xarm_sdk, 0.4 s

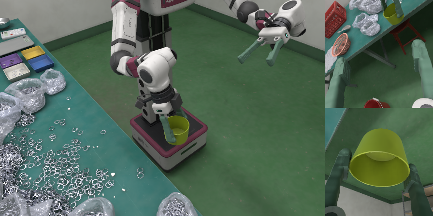R 518 -363 136, 29 15 -95, -46 89 0, 85. L 563 -74 280, 8 -90 -43, -91 10 -39, 100. Camera 917 -704 708, -59 43 -68, 62 78 -5
right.set_servo_cartesian([518.5, -363.2, 136.2, -180.0, 18.9, -152.7])
right.set_gripper_position(720)
left.set_servo_cartesian([563.3, -73.5, 279.8, -137.9, -54.3, -132.8])
left.set_gripper_position(850)

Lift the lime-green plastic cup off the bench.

right.set_servo_cartesian([560.3, -291.0, 168.9, -180.0, 18.9, -150.9])
right.set_gripper_position(672)
left.set_servo_cartesian([571.1, -76.2, 261.4, -133.3, -67.6, -124.9])
